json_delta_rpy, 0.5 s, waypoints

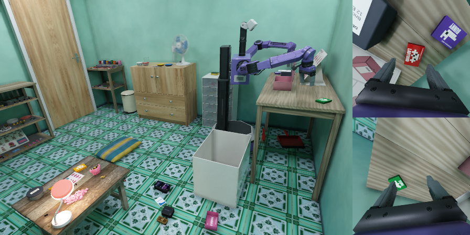R 499 -515 550, 19 13 -97, -47 88 3, 79. L 553 333 510, 13 4 -99, -29 96 0, 80. Base. Camera 57 -2087 950, -30 86 -40, 95 30 -7

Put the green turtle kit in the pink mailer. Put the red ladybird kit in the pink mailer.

{"right": {"position": {"x": 102.4, "y": -30.3, "z": -44.6}, "rotation": {"roll": 0.0, "pitch": -3.5, "yaw": 13.7}}, "left": {"position": {"x": 1.7, "y": 1.5, "z": -8.5}, "rotation": {"roll": 0.1, "pitch": -0.4, "yaw": 0.0}}, "base": {"forward": 0.2, "left": 0.0, "turn_left": 0.0}}
